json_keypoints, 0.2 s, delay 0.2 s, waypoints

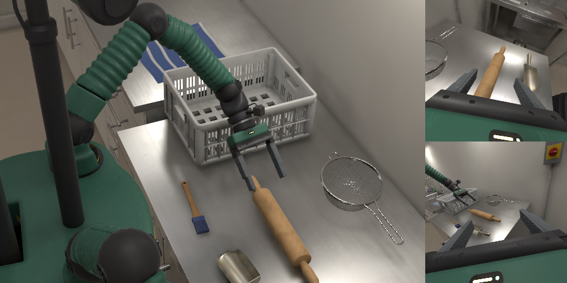R 357 -383 289, 67 71 -24, 73 -68 5, 110. L 543 132 157, 21 -74 -63, -96 -28 2, 88. Camera 40 -1060 1400, 21 73 -65, 96 -27 2
{"right": {"points": [277.1, -467.6, 317.3, 309.7, -338.8, 285.9, 404.9, -427.1, 292.2]}, "left": {"points": [518.1, 221.8, 233.5, 491.1, 117.2, 158.3, 594.7, 147.7, 156.4]}}

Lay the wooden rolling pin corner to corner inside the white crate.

{"right": {"points": [276.9, -467.3, 317.3, 309.4, -338.5, 286.0, 404.8, -426.7, 292.4]}, "left": {"points": [561.1, 177.3, 194.3, 516.3, 89.4, 107.2, 623.6, 101.1, 107.1]}}
